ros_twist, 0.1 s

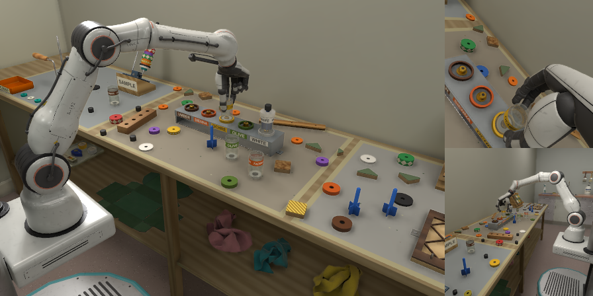R 761 -21 938, 0 0 -100, 88 47 0, 55, tips 21 28 177, 34 104 178, 8 105 178, -14 57 92, -31 56 83. Base. Camera -229 -932 1518, 63 59 -50, 69 -73 1

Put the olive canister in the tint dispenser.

twist: {linear: {x: 0.001, y: -0.004, z: 0.085}, angular: {x: 0.00, y: 0.00, z: 0.00}}
gripper: {position: 0.059}
thumb: {thumb_x: -0.001, thumb_y: -0.019, thumb_z: 0.000}
index: {index_x: 0.007, index_y: 0.024, index_z: 0.000}
middle: {middle_x: 0.011, middle_y: 0.024, middle_z: 0.000}
ring: {ring_x: 0.000, ring_y: 0.000, ring_z: 0.000}
little: {little_x: 0.000, little_y: 0.000, little_z: 0.000}
cmd_vel: {linear: {x: 0.000, y: 0.000}, angular: {z: 0.00}}
